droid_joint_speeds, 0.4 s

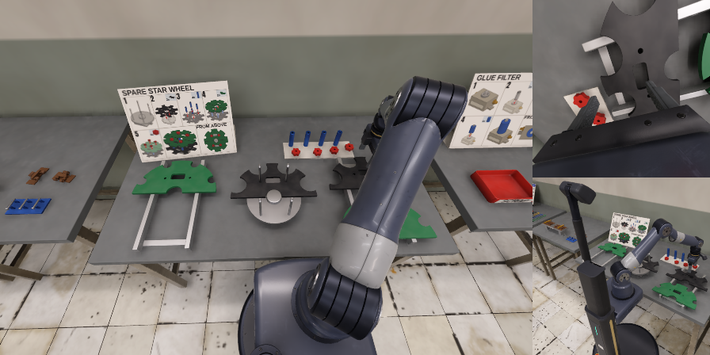R joints 29 57 61 0 62 62, 559 -279 90, 0 0 -100, -100 3 0, 87. Torso joints 539. Base. Head -3 54. Camera 14 149 735, 58 -3 -81, -5 -100 0

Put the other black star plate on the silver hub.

[0.00, 0.06, -0.01, 0.00, -0.05, 0.00, 0.21, 0.000, 0.000, 0.000, 0.000, 0.00, 0.00]
